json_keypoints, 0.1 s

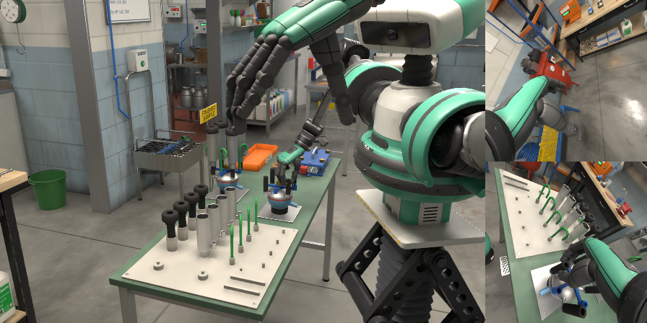R 143 -607 152, 4 1 -100, 95 31 4, 16, tips 15 31 124, 24 63 125, 6 61 125, -10 43 56, -22 42 51. L 382 458 669, 0 1 -100, -100 0 0, 96, tips 15 12 123, 21 -106 124, 4 -106 125, -13 -107 122, -28 -104 102. Base. Camera 486 902 780, -11 -94 -34, -99 11 -1
{"right": {"points": [139.2, -607.7, 271.5, 126.4, -612.1, 150.9, 160.4, -601.1, 152.2], "thumb": [15.3, 31.2, 124.2], "index": [23.7, 63.5, 124.8], "middle": [6.4, 60.6, 125.3], "ring": [-10.1, 43.1, 55.8], "little": [-21.8, 42.2, 50.6]}, "left": {"points": [381.9, 457.2, 788.6, 323.7, 457.9, 668.7, 439.7, 457.8, 668.5], "thumb": [15.0, 12.0, 123.1], "index": [21.1, -105.7, 124.2], "middle": [4.0, -106.2, 125.3], "ring": [-12.6, -106.9, 121.5], "little": [-28.2, -104.4, 102.2]}, "base": [0.0, 0.0, 0.000]}

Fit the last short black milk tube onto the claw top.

{"right": {"points": [139.2, -607.8, 272.2, 118.8, -614.6, 151.3, 168.1, -598.6, 153.2], "thumb": [15.3, 22.3, 124.2], "index": [23.7, 73.5, 124.8], "middle": [6.4, 72.6, 125.3], "ring": [-10.1, 41.1, 59.8], "little": [-21.7, 40.2, 54.6]}, "left": {"points": [382.0, 457.5, 788.5, 323.8, 458.2, 668.6, 439.8, 458.1, 668.4]}}
